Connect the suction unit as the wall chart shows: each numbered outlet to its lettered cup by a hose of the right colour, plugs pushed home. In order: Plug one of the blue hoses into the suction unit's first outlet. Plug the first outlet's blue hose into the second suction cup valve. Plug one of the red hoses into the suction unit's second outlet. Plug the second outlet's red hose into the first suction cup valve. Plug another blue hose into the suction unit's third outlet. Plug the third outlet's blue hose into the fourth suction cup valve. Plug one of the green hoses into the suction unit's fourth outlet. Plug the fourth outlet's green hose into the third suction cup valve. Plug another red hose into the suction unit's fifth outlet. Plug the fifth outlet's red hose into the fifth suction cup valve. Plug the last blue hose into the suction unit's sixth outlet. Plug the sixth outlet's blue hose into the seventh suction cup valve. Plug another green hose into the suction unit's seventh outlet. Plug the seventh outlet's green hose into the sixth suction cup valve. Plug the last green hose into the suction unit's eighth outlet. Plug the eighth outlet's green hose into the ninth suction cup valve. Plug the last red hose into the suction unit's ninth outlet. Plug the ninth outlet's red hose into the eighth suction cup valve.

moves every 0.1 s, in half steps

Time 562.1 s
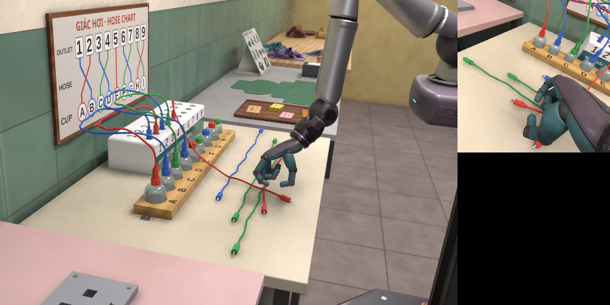C521 R537628529497593463400500508014t517526606i517568607m506543574r490541566l479539560e577495560

R485530476500502500500
R469558455
R469572455
R482562473
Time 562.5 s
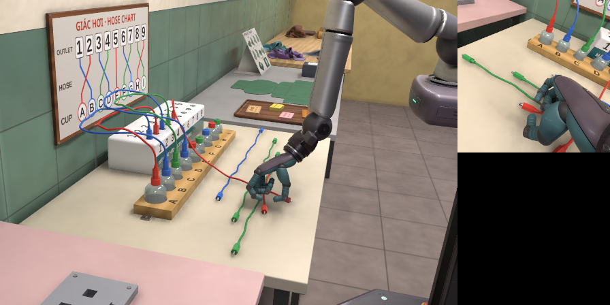C521 R532637522498593463400501508014t517526606i517568607m506543574r490541566l479539560e574503555

R495546491
R502532499
R500520500
R501512502
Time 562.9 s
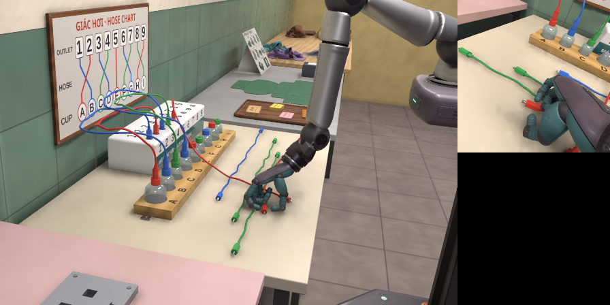C521 R532642522497593462400500509014t517526606i517567607m506543574r490541566l479539560e572510554

Rt500505500i500496501
hold
hold
Ri501496501
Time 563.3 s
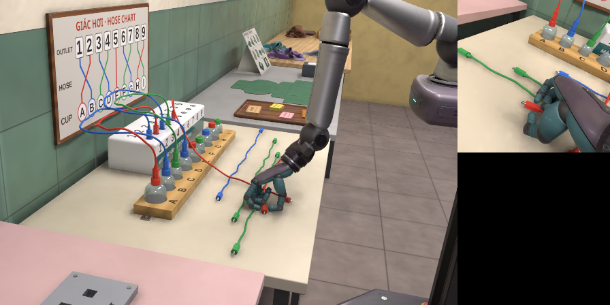C521 R531643522496593463400500509009t518530606i518565607m506543574r490541566l479539560e572510554

Ri501496501
Rt500501501i500498501
Rt499502500i499501500
Rt499503500
hold
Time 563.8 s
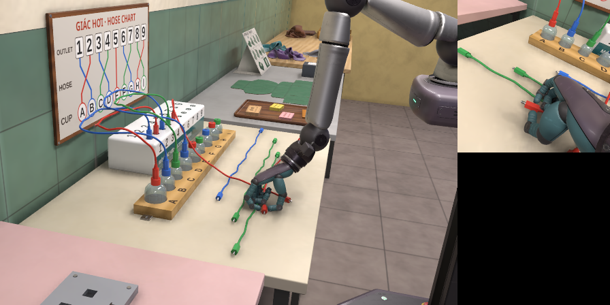C521 R531643522496593463400500509006t518533605i518564607m506543574r490541566l479539560e572510554

Rt500503501
Ri500501501
hold
R506508500t500500499i500498500
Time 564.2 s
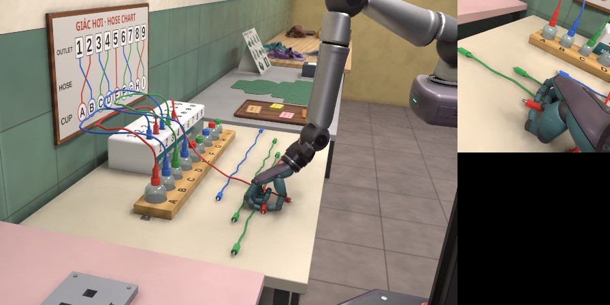C521 R531643522496593463400500509004t518535606i518565607m506543574r490541566l479539560e572510554

R506508500t500507496i501491496m500500497r500500498l500500498
Rt501514492i502484492r500500497l501500497
Rt502515492i503484492m500500497
Ri503485494m500500497r500500497l501501497
